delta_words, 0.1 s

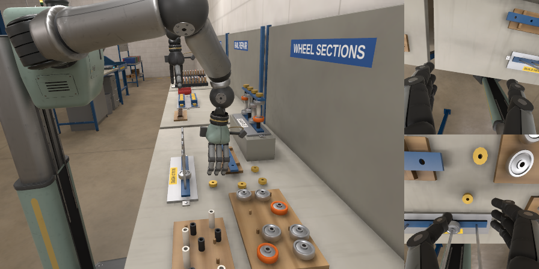R 21 395 769, -14 99 -3, 18 0 -98, 72, tips 0 -45 145, 23 44 147, 0 44 147, -23 43 146. L -126 186 1243, 0 100 0, 18 0 -98, 126, tips 0 76 145, 23 -74 147, 0 -74 147, -23 -74 147. Base. Camera 488, -2 35 94, 100 5 0

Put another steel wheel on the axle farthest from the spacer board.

R right 35 down 6 near 34 tipaway 1 cw 2 tipright 6 open 1t500500500i500500500m500500500r500500500 L left 1 B500500500
